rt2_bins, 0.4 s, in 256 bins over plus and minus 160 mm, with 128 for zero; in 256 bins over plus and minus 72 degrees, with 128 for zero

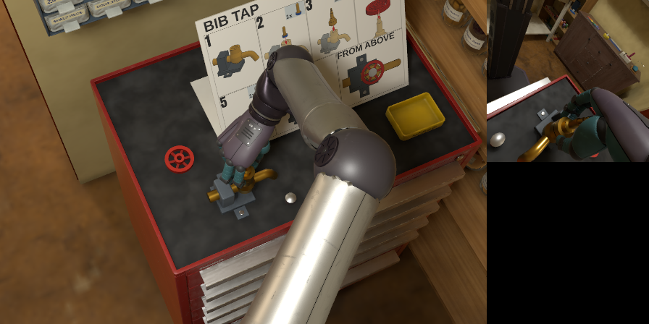R 538 -124 92, 0 0 -100, -59 81 0, 26, tips 15 26 124, 24 66 125, 6 67 125, -10 42 56, -22 42 51. Base. Camera 1 29 1300, 42 -11 -90, -19 -98 4

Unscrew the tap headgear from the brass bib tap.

0 127 128 129 128 128 128 175 127 108 133 129 137 130 129 140 132 128 127 128 128 128 128 128 128 128
